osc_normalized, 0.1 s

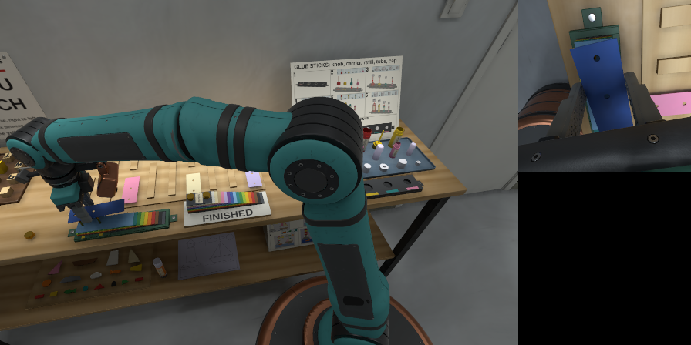R 451 639 857, 0 0 -100, 100 3 0, 44. Camera -89 344 1448, 67 -21 -71, -27 -96 2

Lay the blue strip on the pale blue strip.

[-0.004, 0.000, -0.003, 0.000, -0.004, -0.010, 0.30]
